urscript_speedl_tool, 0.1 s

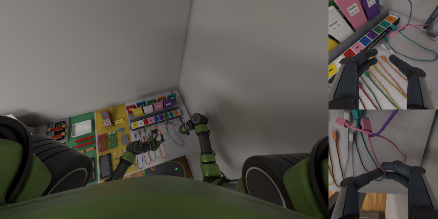R 131 875 278, -6 99 14, 90 -1 44, 0, tips 0 -6 129, 12 5 130, -12 7 131. L -39 840 253, 29 62 73, 83 21 -51, 25, tips 0 22 145, 12 -21 146, -12 -20 146. Base. Head 3 62. Camera 953, 0 88 47, 100 0 0

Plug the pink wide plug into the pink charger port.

speedl(in_tool([-0.075, 0.004, -0.084, -0.01, 0.23, 0.17]), a=5) # right
rq_move(255) # right
set_thumb([0.000, 0.000, 0.000]) # right
set_index([0.000, 0.000, 0.000]) # right
set_middle([0.000, 0.000, 0.000]) # right
speedl(in_tool([0.000, 0.000, 0.000, 0.00, 0.00, 0.00]), a=5) # left
rq_move(203) # left
set_thumb([0.000, 0.000, 0.000]) # left
set_index([0.000, 0.000, 0.000]) # left
set_middle([0.000, 0.000, 0.000]) # left
set_base([0.000, 0.000, 0.00])
set_head([0.00, 0.00])
